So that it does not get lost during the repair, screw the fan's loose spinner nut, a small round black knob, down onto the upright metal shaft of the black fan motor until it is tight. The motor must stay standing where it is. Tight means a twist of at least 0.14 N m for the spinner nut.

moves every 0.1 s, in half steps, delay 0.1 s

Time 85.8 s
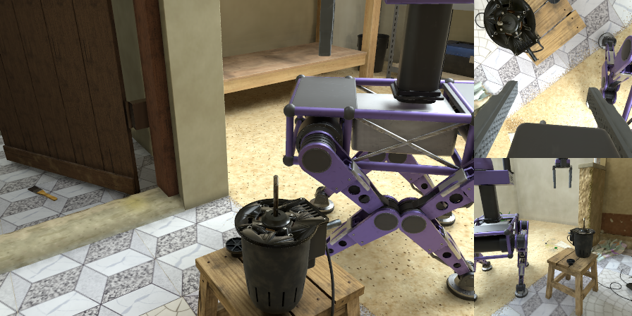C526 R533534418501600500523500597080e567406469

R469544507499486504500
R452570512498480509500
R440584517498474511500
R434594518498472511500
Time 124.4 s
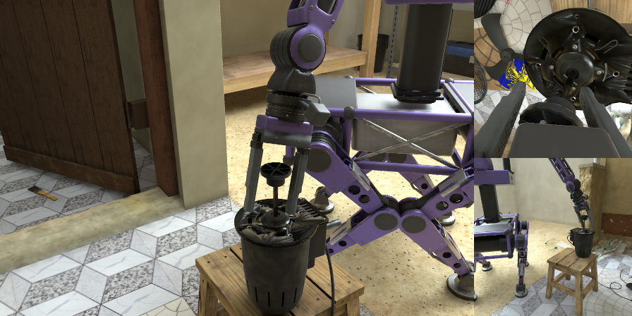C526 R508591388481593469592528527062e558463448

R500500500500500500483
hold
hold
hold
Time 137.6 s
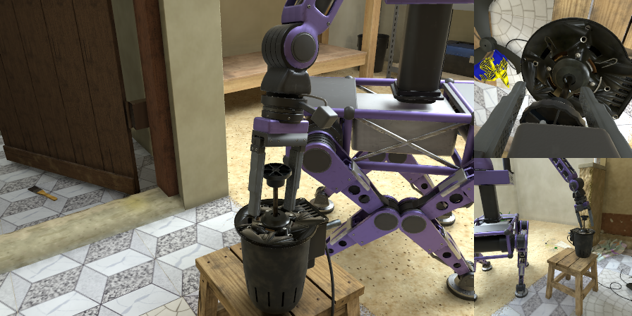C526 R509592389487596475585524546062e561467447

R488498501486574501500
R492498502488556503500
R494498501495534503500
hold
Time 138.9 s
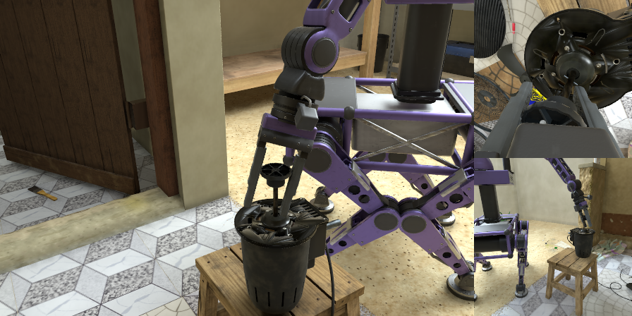C526 R506591389472593477596527495047e572468442

R500504510516504501500
R499504513522506499500
R498502517527508500500
R498502517529508502500
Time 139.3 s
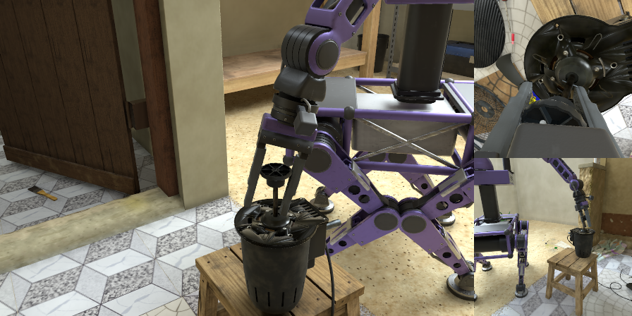C526 R507591390473595487596527495047e576473441

R497500513523506501500
R497500507513504501500
R497500503506502501500
R497500503504500501500
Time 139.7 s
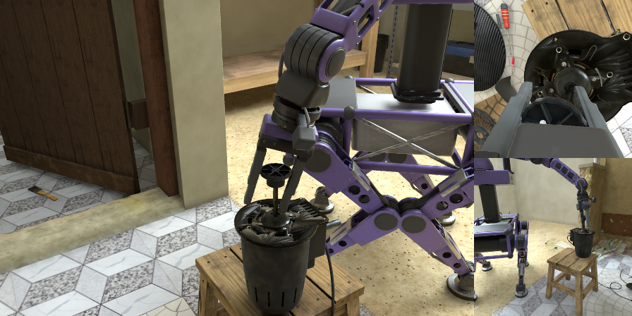C526 R507592393473596503596527495047e578481441

R497500503504500501500
R497498503504502501500
hold
R498500500502500502515
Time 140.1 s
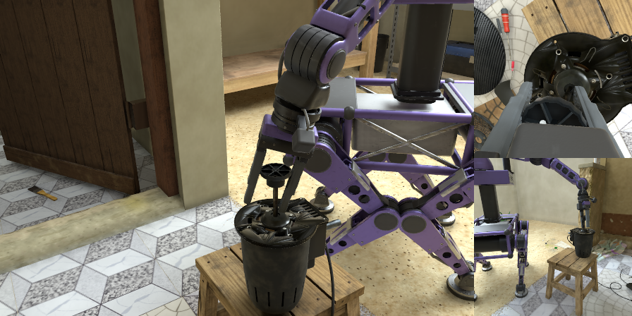C526 R507592393473596506596527495047e577483442

R500500500500486500500
R503502495495466497500
R506502489490442494500
R509502484488422490500e466444503
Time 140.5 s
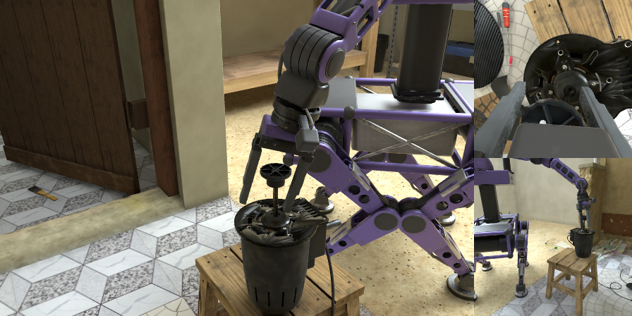C526 R507592393474596502596526506062e577480441

R513500483487412488500e438444517
R515500484488410490500
R515496486488408490500
R518496488487408488500
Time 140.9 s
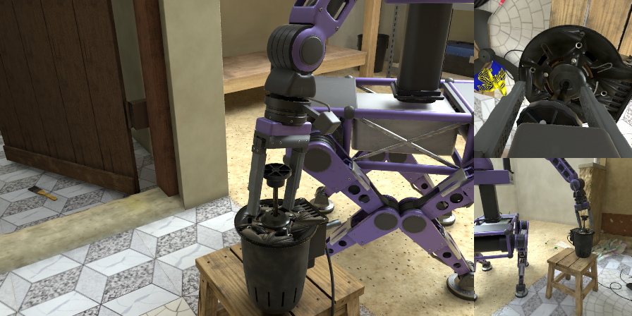C526 R509592390487597480577523559062e565469445

R519496492489408486500
R520498498489408486500
R517498502491422488500
R511498506494442491500
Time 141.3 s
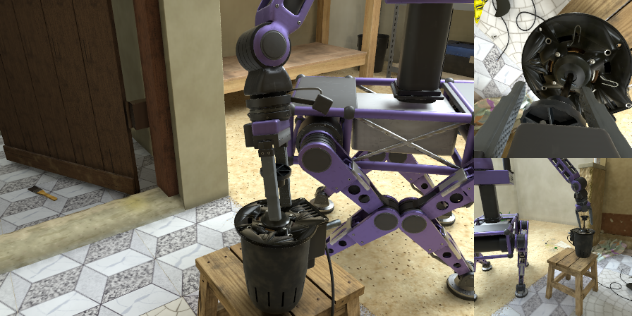C526 R514591388513595471525525594062e550471454

R509500504497464495500
hold
hold
hold
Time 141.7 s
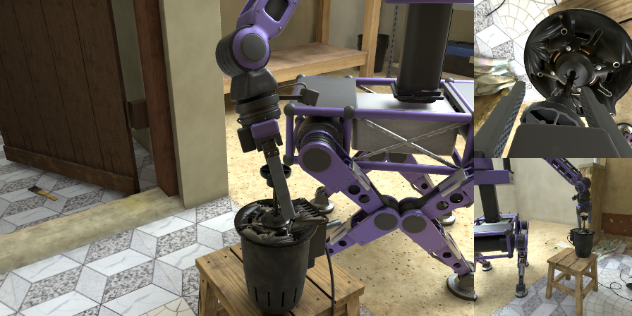C526 R516591389525593474498527596062e547479458

R500498500500500498492
R502498500499500496460
R502500500499500496460
R500502500500500498460
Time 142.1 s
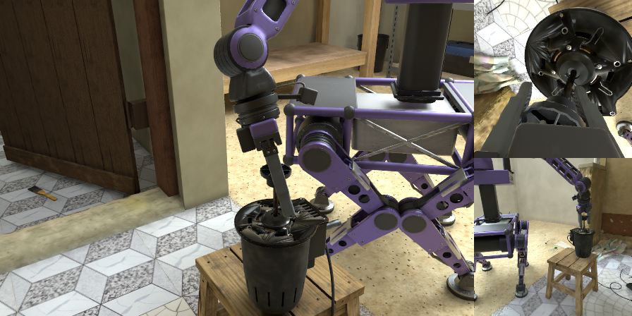C526 R516591388527593473499528596047e546479458

R500502502500500500490
R500502502500500500490
R500504502500500500490
R500506502
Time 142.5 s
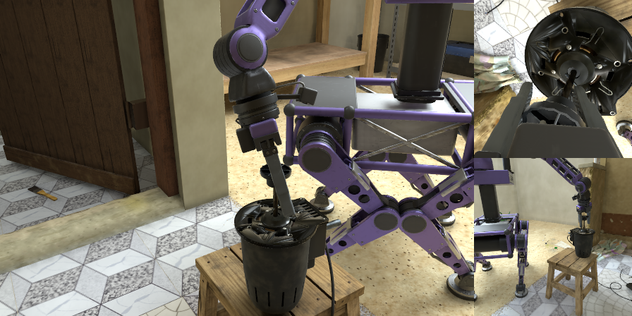C526 R516591388527593473499528596046e546480458

R500510502
R498512502500500502500
R497514503501502506500
R497514503500502508500
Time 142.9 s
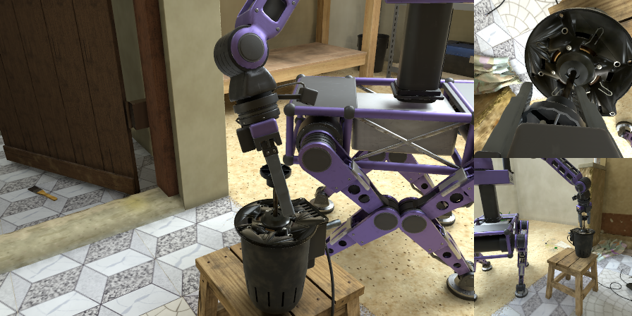C526 R515591388526593474498528596046e547480458

R497514503500502508500
R494514501500502510500
R492514502499502513500
R490514502499502513500
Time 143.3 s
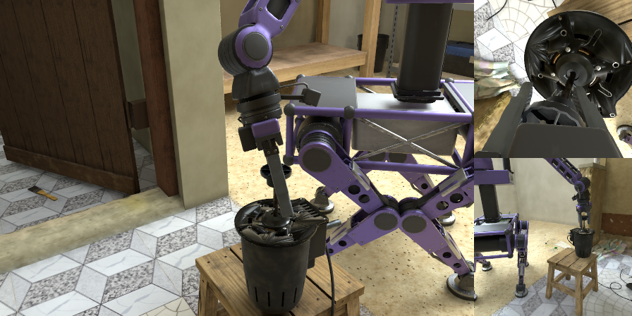C526 R515591388523594473500527596046e547477457

hold
R492514500
R492514500499500513500
hold
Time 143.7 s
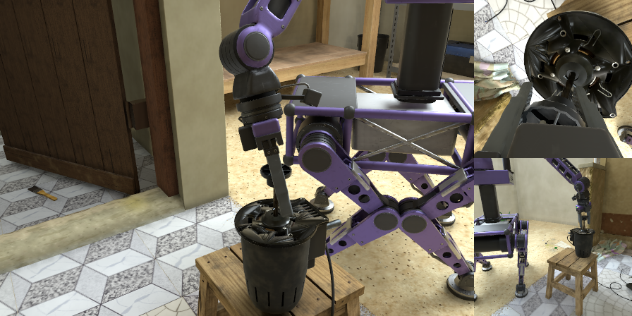C526 R515591389522594473500527596046e547477457

hold
R490514500499500515500
R488516501498502517500
R485516499498502519500
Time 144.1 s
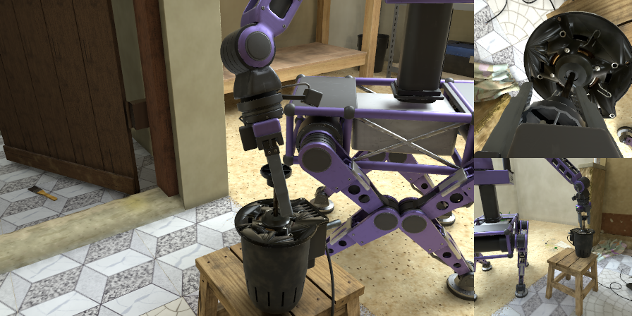C526 R515591389521594474500527596046e547476457

R485516499498502521500
hold
hold
hold
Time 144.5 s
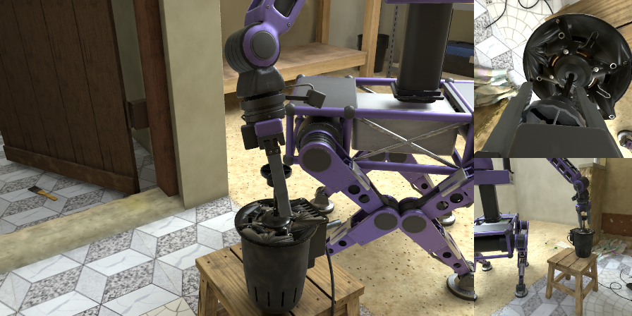C526 R515591389518595474501526597046e548474456

R497508497496496501500
R503500497496492489500
R508498498496494489500
R504498499497498495518
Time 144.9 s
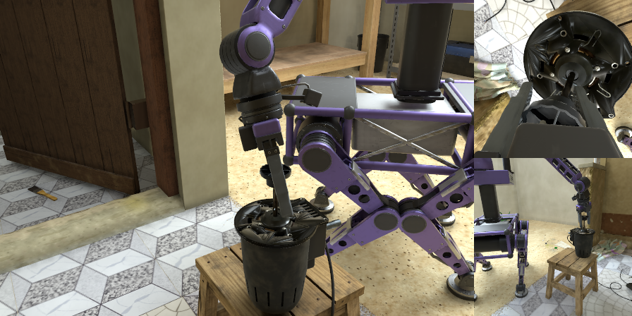C526 R515591389524594474498527596046e547478457

hold
hold
hold
hold
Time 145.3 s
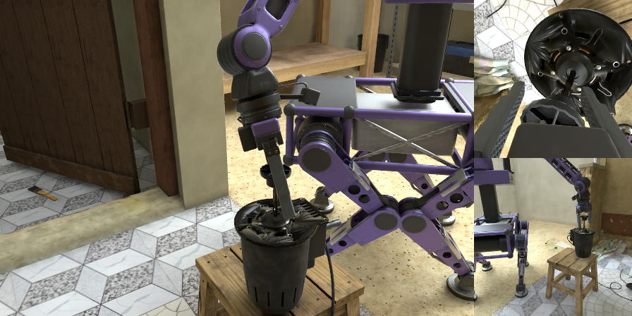C526 R515591389524593473498528596064e547477458

hold
R497490503
R495480505
R492466510
R490460512502500500516
R488452513
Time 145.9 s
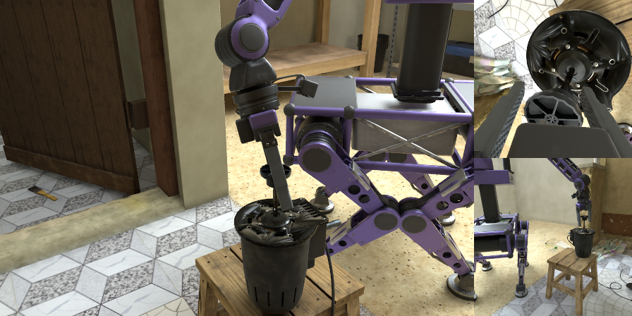C526 R514585390524593473499528596065e545469458

R488454513
R488452513
R490454512500500498500e500458502
R492452510e504458501
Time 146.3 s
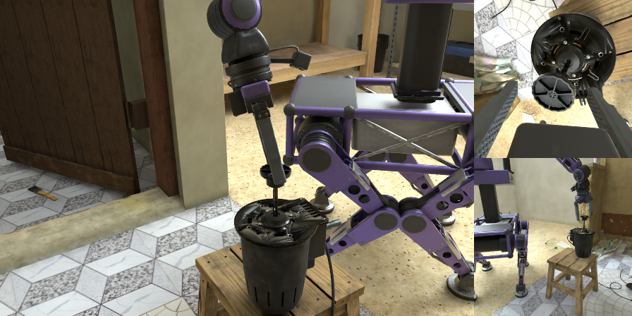C526 R512576392524593474499527596080e544461459

R493452508e503458503
R493450506505500505500e508454500
R493452508512500510500e525454491
R495452507517502515500
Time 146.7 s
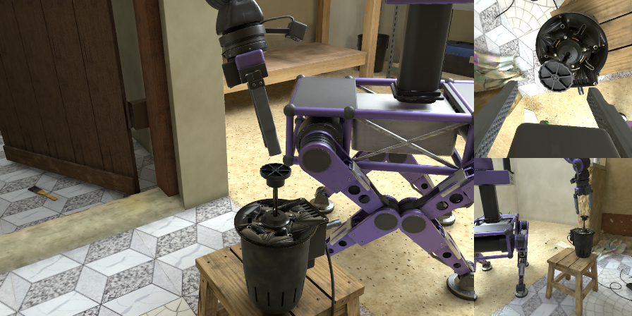C526 R510564394522594475498526597080e547449458

R493454508523502520500
R493460508525502521500
R493466506523504522500
R493474506520504518500
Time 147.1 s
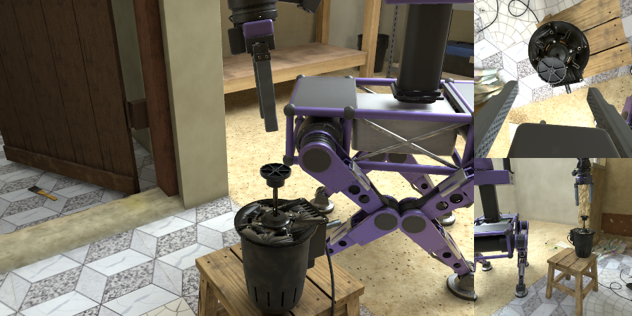C526 R509556396510599489497511599080e555444454

R497482505515502513500
R498492502508500507500
hold
hold
